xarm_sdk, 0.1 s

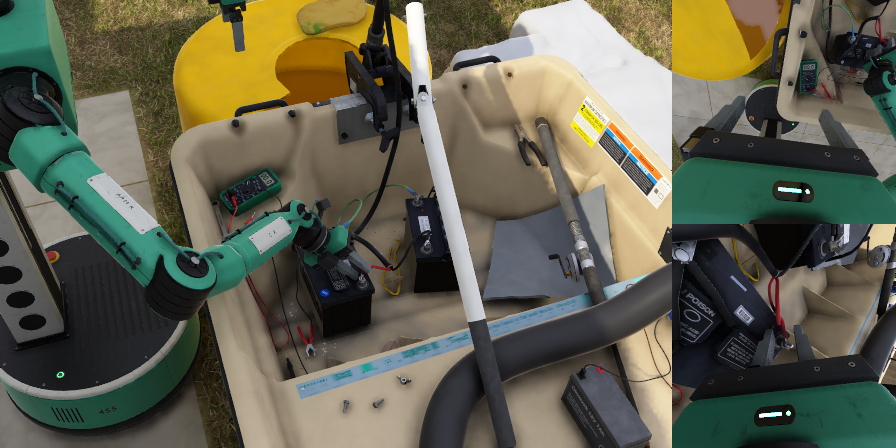R 654 -406 170, 64 -28 -71, 65 -29 70, 29. L 501 -9 579, 0 0 -100, 0 -100 0, 110. Camera 290 -1375 1436, 21 65 -73, 95 -31 -1
right.set_servo_cartesian([654.2, -406.2, 169.6, 135.2, 0.0, 66.2])
right.set_gripper_position(224)
left.set_servo_cartesian([501.1, -9.2, 579.5, -179.9, 0.1, 0.0])
left.set_gripper_position(850)

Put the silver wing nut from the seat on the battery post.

right.set_servo_cartesian([651.5, -405.0, 177.6, 144.3, -0.1, 66.7])
right.set_gripper_position(234)
left.set_servo_cartesian([501.3, -9.0, 579.4, -180.0, 0.1, 0.1])
